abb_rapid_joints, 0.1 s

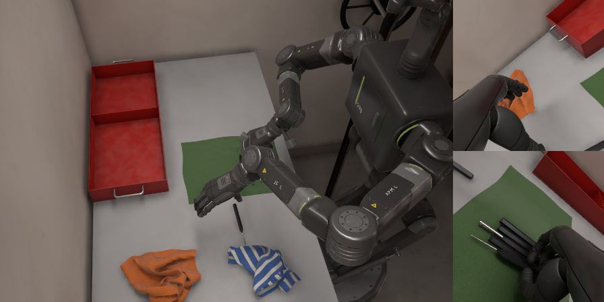R joints 31 42 -67 130 9 -91 75, 346 -131 15, 0 0 -100, 100 -6 0, 1, tips 18 34 107, 18 57 108, 6 45 64, -10 42 58, -22 41 52. L joints 98 35 -105 105 56 -68 80, 520 112 163, 0 0 -100, -100 0 0, 96, tips 15 12 123, 21 -106 124, 4 -106 125, -13 -107 122, -28 -104 102. Torso joints 359. Base. Camera 622 759 1234, -12 -61 -79, -98 18 0
T_ROB_R: MoveAbsJ [31.1,41.8,-66.8,130.3,8.8,-90.8,75.1], vmax, fine, tool0;
T_ROB_R: g_MoveTo 1.3;
T_ROB_R: Set_thumb [17.6,34.3,106.6];
T_ROB_R: Set_index [18.5,56.7,107.8];
T_ROB_R: Set_middle [6.1,44.6,64.4];
T_ROB_R: Set_ring [-9.6,41.9,57.7];
T_ROB_R: Set_little [-21.7,41.4,52.3];
T_ROB_L: MoveAbsJ [97.6,35.1,-104.9,105.1,55.8,-68.0,80.1], vmax, fine, tool0;
T_ROB_L: g_MoveTo 96.0;
T_ROB_L: Set_thumb [15.0,12.0,123.1];
T_ROB_L: Set_index [21.1,-105.7,124.2];
T_ROB_L: Set_middle [4.0,-106.2,125.3];
T_ROB_L: Set_ring [-12.5,-106.9,121.5];
T_ROB_L: Set_little [-28.1,-104.4,102.2];
Set_torso [359.0];
Set_base [0.0,0.0,0.0];

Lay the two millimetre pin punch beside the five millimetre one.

T_ROB_R: MoveAbsJ [30.5,41.7,-67.1,129.4,8.1,-89.7,75.2], vmax, fine, tool0;
T_ROB_R: g_MoveTo 0.1;
T_ROB_R: Set_thumb [17.5,38.2,104.9];
T_ROB_R: Set_index [19.0,52.8,105.5];
T_ROB_R: Set_middle [6.1,44.7,64.4];
T_ROB_R: Set_ring [-9.7,41.7,57.1];
T_ROB_R: Set_little [-21.4,41.4,52.2];
Set_base [0.0,-0.1,0.0];
